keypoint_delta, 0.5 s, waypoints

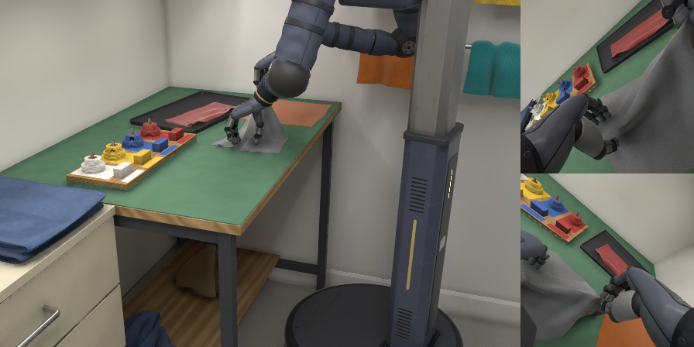R 22 476 1813, 0 100 0, -94 0 35, 0, tips 16 43 122, 21 56 124, 4 54 124, -12 52 122, -28 54 109. L -38 570 1649, 0 100 0, 94 0 -35, 39, tips 15 -20 124, 21 -74 125, 4 -74 125, -13 -74 122, -28 -76 109. Base. Camera 596, 0 38 93, 100 0 0

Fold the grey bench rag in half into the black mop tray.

R499496498t500507497i499496499m500499500r500501500l500501500 L505502513506501498494501503t500503500i500498500m500498500r500497500l500497500 B500500500
